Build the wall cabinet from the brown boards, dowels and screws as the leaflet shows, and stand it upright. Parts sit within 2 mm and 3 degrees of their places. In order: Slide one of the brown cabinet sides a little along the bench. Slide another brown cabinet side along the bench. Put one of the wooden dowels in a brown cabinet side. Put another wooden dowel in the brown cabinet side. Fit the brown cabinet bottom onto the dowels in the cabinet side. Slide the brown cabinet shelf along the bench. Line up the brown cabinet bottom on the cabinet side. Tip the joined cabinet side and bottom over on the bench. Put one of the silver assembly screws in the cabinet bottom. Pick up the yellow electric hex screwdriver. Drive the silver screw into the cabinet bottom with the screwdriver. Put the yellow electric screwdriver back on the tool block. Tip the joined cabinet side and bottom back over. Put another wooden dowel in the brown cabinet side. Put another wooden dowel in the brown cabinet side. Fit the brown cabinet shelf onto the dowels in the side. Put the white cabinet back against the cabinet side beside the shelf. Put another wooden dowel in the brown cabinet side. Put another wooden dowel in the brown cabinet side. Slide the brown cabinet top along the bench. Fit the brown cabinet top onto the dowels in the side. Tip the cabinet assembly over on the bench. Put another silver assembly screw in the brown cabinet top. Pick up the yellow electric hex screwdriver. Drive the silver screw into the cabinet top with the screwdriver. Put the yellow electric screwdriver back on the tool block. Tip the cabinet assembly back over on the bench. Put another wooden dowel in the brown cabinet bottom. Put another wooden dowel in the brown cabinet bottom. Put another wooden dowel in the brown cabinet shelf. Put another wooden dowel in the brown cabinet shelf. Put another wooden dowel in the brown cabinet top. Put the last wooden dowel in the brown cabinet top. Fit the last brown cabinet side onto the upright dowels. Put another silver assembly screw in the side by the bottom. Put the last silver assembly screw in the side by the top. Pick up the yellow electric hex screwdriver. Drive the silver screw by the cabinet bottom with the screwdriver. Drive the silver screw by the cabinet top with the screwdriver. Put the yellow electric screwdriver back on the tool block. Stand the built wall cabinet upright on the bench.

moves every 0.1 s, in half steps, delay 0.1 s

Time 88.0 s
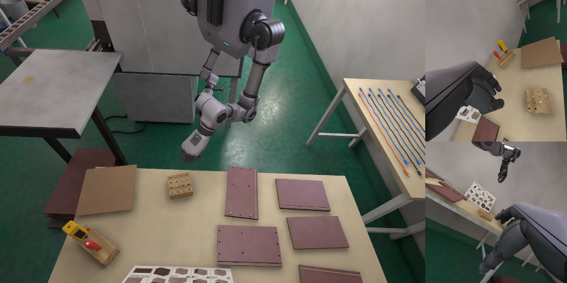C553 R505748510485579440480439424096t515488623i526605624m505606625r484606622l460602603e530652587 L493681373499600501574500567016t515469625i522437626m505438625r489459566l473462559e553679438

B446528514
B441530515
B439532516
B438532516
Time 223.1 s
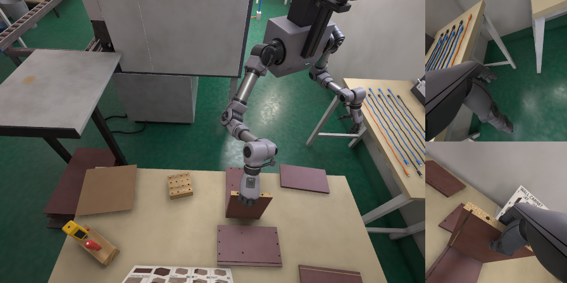C553 R548712340500600499491499400016t513530625i522560627m505561626r488562622l469563609e532696438 L730755487489598518447479582096t515512623i526396625m505394625r484394622l460398603e691715573

Rt500501500m500501500r500501500l500501500
Rt500498499i500503499m500504499r500504500l499504500
Rt501495499i501508499m500507499r499507500l499507500
R500500500t502492500i501510499m500509500r499509500l498510500
Rt501492500i501510499m500510500r499509500l498511500
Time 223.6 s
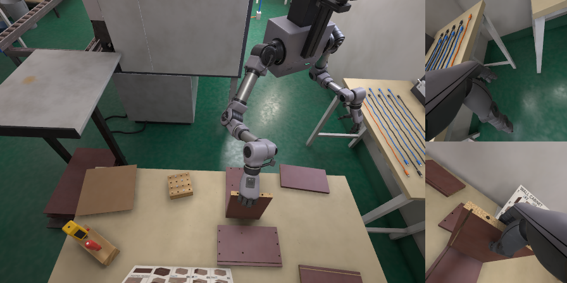C553 R548712340500600499490499400024t514527624i522566626m505567625r487568622l467568609e532696438 L730755487489598518447479582096t515512623i526396625m505394625r484394622l460398603e691715573

Rt501493500i501507499m500508500r499508500l498509500
Rt500496500i500504500m500504500r500504500l499504500
Rr500501500
Rm500498500r500498500l500498500
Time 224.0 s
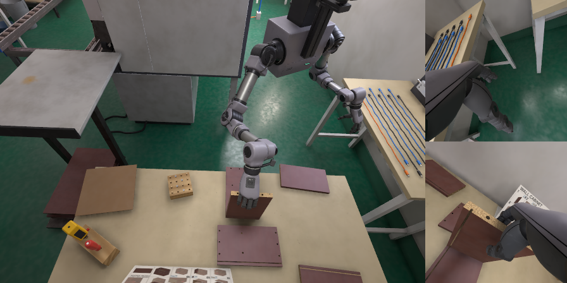C553 R548712340500600499490499400041t515519624i523575625m505576625r487576622l465578609e532696438 L730755487489598518447479582096t515512623i526396625m505394625r484394622l460398603e691715573

hold
Rm500499500l501497500
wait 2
R500494500
R500474500
R500454500
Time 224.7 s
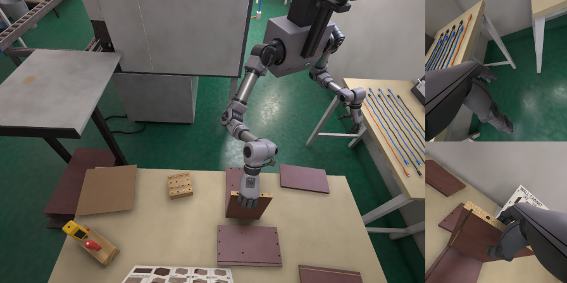C553 R548711340500600499490499400041t515519624i523575625m505574625r487575622l466575609e532695438 L730755487489598518447479582096t515512623i526396625m505394625r484394622l460398603e691715573

R500444500
R500444500
R500446500
R500454500
